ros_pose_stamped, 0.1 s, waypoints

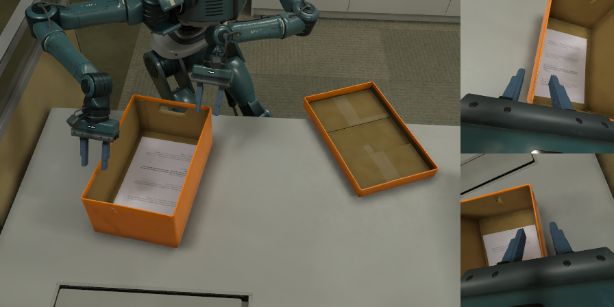R 306 -629 184, 29 -41 -86, -81 -59 1, 43. L 361 -289 194, 39 -54 -74, -81 -59 1, 44. Camera 1139 -910 1193, -47 43 -77, 67 75 1
right_pose: {position: {x: 0.3065, y: -0.6288, z: 0.1835}, orientation: {x: 0.861, y: -0.436, z: 0.231, w: 0.124}}
right_gripper: {position: 0.0434}
left_pose: {position: {x: 0.3608, y: -0.2886, z: 0.1944}, orientation: {x: 0.832, y: -0.424, z: 0.317, w: 0.165}}
left_gripper: {position: 0.0440}

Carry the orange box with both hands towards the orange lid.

right_pose: {position: {x: 0.3096, y: -0.6343, z: 0.1545}, orientation: {x: 0.858, y: -0.441, z: 0.232, w: 0.120}}
left_pose: {position: {x: 0.3647, y: -0.2947, z: 0.1644}, orientation: {x: 0.832, y: -0.424, z: 0.317, w: 0.165}}
